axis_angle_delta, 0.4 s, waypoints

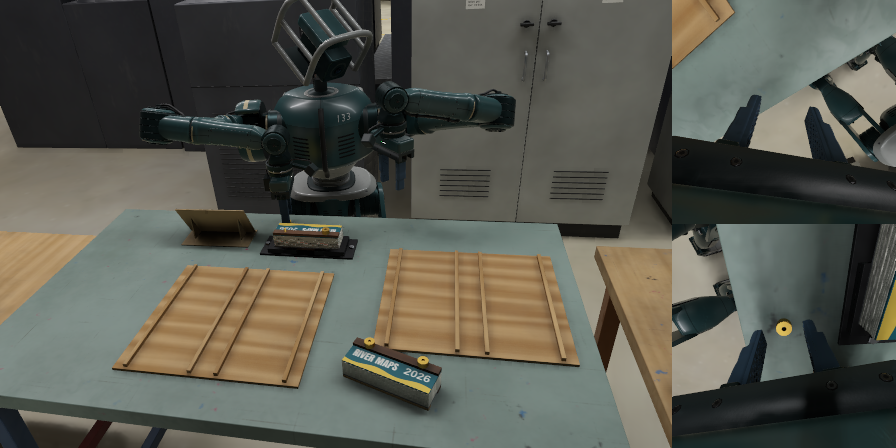R 324 -102 31, 1 0 -100, 100 -2 1, 42. L 359 175 128, 1 -1 -100, -84 -55 0, 50. Base. Camera 1509 87 696, -86 -4 -51, -1 100 -7

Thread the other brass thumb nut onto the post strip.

right position: 0.0 0.0 -1.8; rotation: 0.23 0.97 -0.12 0.2
left position: 0.0 0.0 0.0; rotation: -0.54 -0.37 0.75 0.1
base: 0.0 0.0 0.0
